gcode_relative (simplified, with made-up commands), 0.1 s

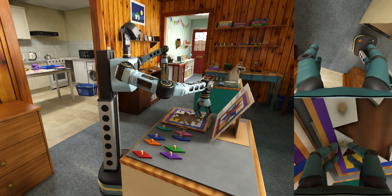R 595 -185 48, 0 0 -100, -78 63 0, 21, tips 19 -19 131, 19 18 131, -19 18 131, -19 -18 131. L 355 451 260, 0 0 -100, 0 -100 0, 112, tips 19 66 131, 19 -66 131, -19 -66 131, -19 66 131. Base. Camera 274 -1193 504, -6 95 -31, 100 6 0

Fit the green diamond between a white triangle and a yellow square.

T1 G91 G1 X-10.4 Y-17.6 Z5.2 A0.0 B-0.1 C-1.4 S20.1
